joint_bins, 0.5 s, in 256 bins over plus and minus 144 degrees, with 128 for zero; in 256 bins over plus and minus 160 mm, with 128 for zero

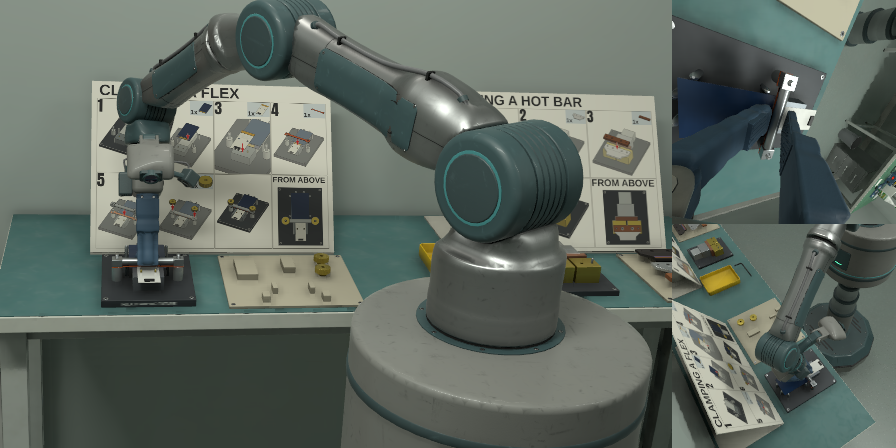R joints -27 73 50 12 80 -64, 583 346 52, -42 2 -91, -91 5 42, 18. Torso joints 286. Camera -1053 498 727, 90 -25 -34, -24 -97 7

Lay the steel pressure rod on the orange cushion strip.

128 127 128 128 129 128 40 128
